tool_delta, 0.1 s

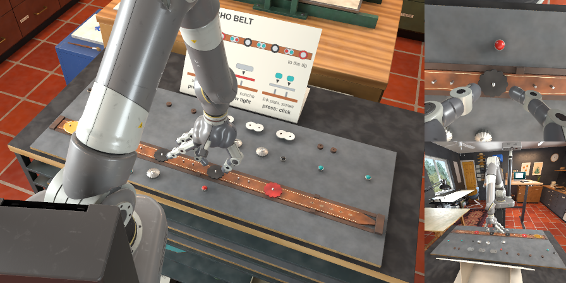R 13 903 772, 0 100 0, -93 0 38, 40, tips 0 -33 176, 30 124 158, 0 31 178, -30 124 157. Base. Camera 958, 0 73 69, 100 -1 0

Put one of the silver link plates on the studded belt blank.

R490493488500500500500t500500500i500501500m500500500r500500501 B500500500
